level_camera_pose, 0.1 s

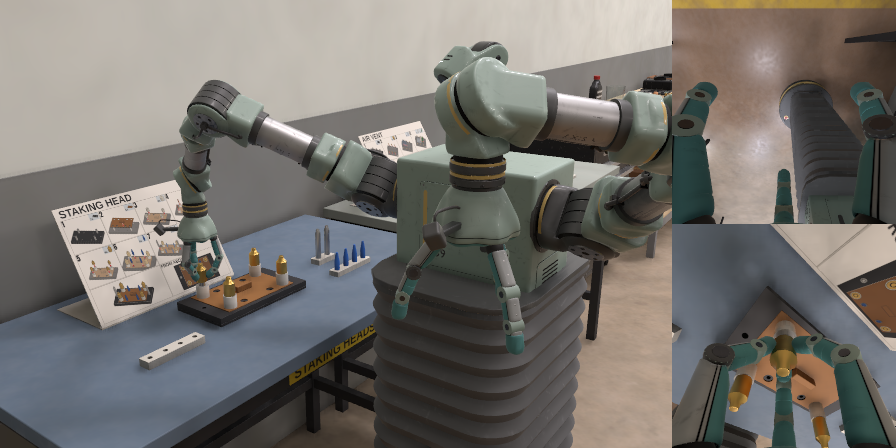R -344 608 1573, 0 100 0, 48 0 88, 20, tips 0 -18 145, 16 9 145, -16 9 145. L 149 332 721, 0 100 0, -99 0 14, 142, tips 0 82 147, 71 -41 147, -71 -41 147. Base. Camera 698, -1 30 95, 100 2 0
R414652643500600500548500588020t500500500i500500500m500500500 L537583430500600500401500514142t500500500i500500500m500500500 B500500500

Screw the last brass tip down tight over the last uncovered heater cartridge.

R414652644500600500548500588005t500516492i479490488m521488487
